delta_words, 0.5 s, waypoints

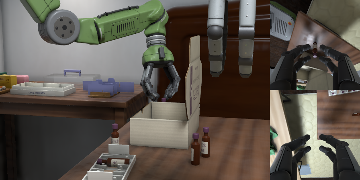R 127 56 565, 0 100 0, 27 0 96, 23, tips 18 -20 147, 18 19 146, -18 19 146, -18 -20 146. L 78 216 1264, 9 94 -33, 97 0 25, 24, tips 18 20 146, 18 -20 146, -18 -20 146, -18 20 146. Base. Camera 286, 0 16 99, 100 0 0

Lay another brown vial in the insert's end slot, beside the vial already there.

R open 1t500500500i500500500m500500500r500500500 L down 10 near 2 close 18t500492500i500509500m500510500r500491500 B500500500
